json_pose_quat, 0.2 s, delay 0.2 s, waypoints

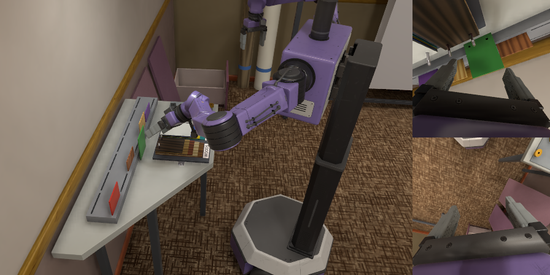R 383 -291 257, 0 0 -100, 62 79 0, 94. L 518 337 113, 69 29 -66, 1 91 41, 94. Base. Camera -114 1199 935, 34 -70 -63, -89 -45 2
{"right": {"position": [0.383, -0.291, 0.257], "rotation": [0.000, 0.326, 0.945, 0.002], "gripper": 0.094}, "left": {"position": [0.518, 0.337, 0.113], "rotation": [0.362, 0.084, 0.908, 0.193], "gripper": 0.094}, "base": [0.000, 0.000, 0.000]}

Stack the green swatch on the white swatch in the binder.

{"right": {"rotation": [-0.001, 0.322, 0.947, 0.001]}, "left": {"position": [0.530, 0.348, 0.117], "rotation": [0.424, -0.173, 0.885, 0.087]}, "base": [0.000, 0.000, 0.001]}
